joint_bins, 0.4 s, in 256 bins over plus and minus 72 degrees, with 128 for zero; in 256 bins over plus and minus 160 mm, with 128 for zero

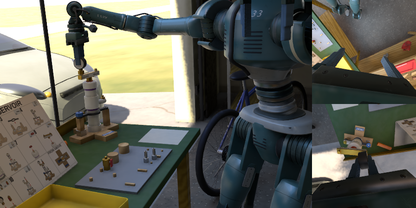R joints 80 70 -56 58 -107 109 -151, 441 -612 331, 0 0 -100, 70 71 0, 22. L joints 144 68 -103 119 -53 112 -124, 300 292 482, 0 0 -100, 0 100 0, 110. Torso joints 463. Base. Camera 932 961 579, -45 -85 -26, -88 48 -6

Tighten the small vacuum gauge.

125 127 132 128 126 129 211 0 128 128 128 128 128 128 128 255 128 128 128 128
